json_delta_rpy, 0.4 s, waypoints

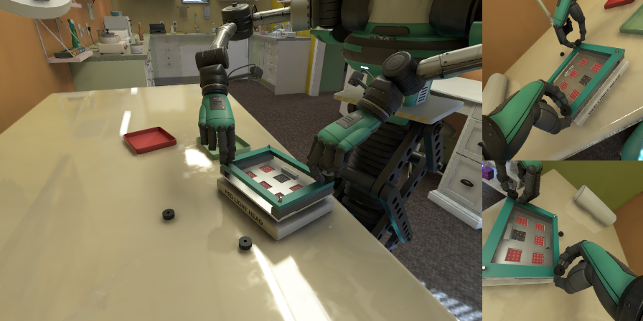R 490 -101 97, 0 0 -100, 44 90 0, 21, tips 16 29 124, 24 65 125, 6 64 125, -10 40 66, -22 40 59. L 359 89 98, -1 -1 -100, -94 35 1, 25, tips 15 -27 124, 24 -67 125, 6 -67 125, -10 -40 66, -21 -40 59. Base. Camera 780 372 380, -51 -72 -47, -82 58 1

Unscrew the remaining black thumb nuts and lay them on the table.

{"right": {"position": {"x": 0.8, "y": -1.4, "z": -0.2}, "rotation": {"roll": -0.1, "pitch": 0.1, "yaw": 37.1}, "grip": 0.03, "thumb": {"thumb_x": 1.6, "thumb_y": 19.1, "thumb_z": -7.0}, "index": {"index_x": -1.0, "index_y": -8.0, "index_z": -3.0}, "middle": {"middle_x": 0.1, "middle_y": -8.3, "middle_z": -3.9}, "ring": {"ring_x": 0.0, "ring_y": 0.0, "ring_z": -5.2}, "little": {"little_x": 1.1, "little_y": 0.0, "little_z": -3.4}}, "left": {"position": {"x": 1.8, "y": 0.2, "z": -0.5}, "rotation": {"roll": 0.4, "pitch": 0.0, "yaw": 36.3}, "grip": 0.02, "thumb": {"thumb_x": 2.7, "thumb_y": -25.2, "thumb_z": -9.2}, "index": {"index_x": -2.2, "index_y": 13.9, "index_z": -4.1}, "middle": {"middle_x": 0.0, "middle_y": 13.7, "middle_z": -5.1}, "ring": {"ring_x": 0.0, "ring_y": 0.0, "ring_z": -3.0}, "little": {"little_x": 0.0, "little_y": 0.0, "little_z": -2.0}}, "base": {"forward": 0.0, "left": -0.1, "turn_left": 0.0}}
